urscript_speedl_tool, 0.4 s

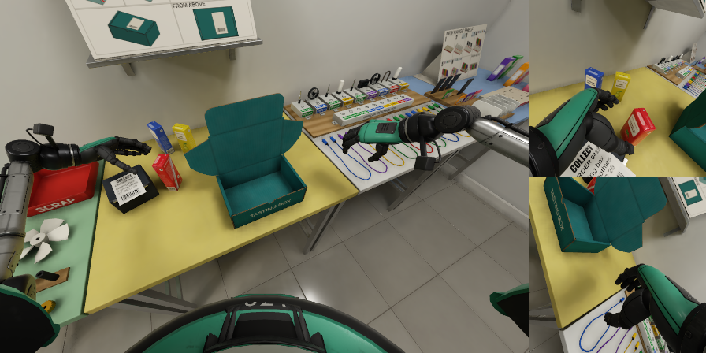R 285 380 403, 8 95 30, -88 -8 48, 60, tips 15 10 124, 21 85 126, 4 84 125, -13 84 122, -27 87 109. L -395 407 409, 78 63 0, 1 0 -100, 85, tips 15 3 125, 21 -97 126, 4 -97 125, -13 -97 121, -27 -97 106. Base. Head 0 48. Camera 1392, 0 77 64, 100 0 0

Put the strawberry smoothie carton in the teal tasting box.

speedl(in_tool([0.000, 0.000, 0.000, 0.00, 0.00, 0.00]), a=5) # right
rq_move(96) # right
set_thumb([0.000, 0.000, 0.000]) # right
set_index([0.000, 0.000, 0.000]) # right
set_middle([0.000, 0.000, 0.000]) # right
set_ring([0.000, 0.000, 0.000]) # right
set_little([0.000, 0.000, 0.000]) # right
speedl(in_tool([-0.031, 0.003, 0.129, 0.00, 0.00, 0.00]), a=5) # left
rq_move(38) # left
set_thumb([0.002, -0.002, 0.000]) # left
set_index([0.000, 0.005, 0.000]) # left
set_middle([0.000, 0.005, 0.000]) # left
set_ring([0.000, 0.008, 0.000]) # left
set_little([0.000, 0.005, 0.003]) # left
set_base([0.000, 0.000, 0.000])
set_head([0.00, 0.00])
